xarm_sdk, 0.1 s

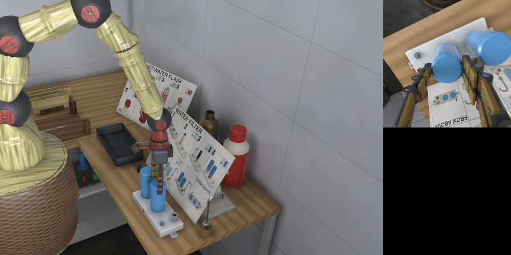R 479 -100 152, 0 0 -100, 22 98 0, 56. Camera 85 -1185 1156, 36 76 -55, 92 -39 5
arm.set_servo_cartesian([479.1, -99.5, 152.1, 179.9, 0.2, 167.6])
arm.set_gripper_position(358)

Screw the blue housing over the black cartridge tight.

arm.set_servo_cartesian([476.1, -98.5, 151.6, 180.3, -0.2, 139.1])
arm.set_gripper_position(284)
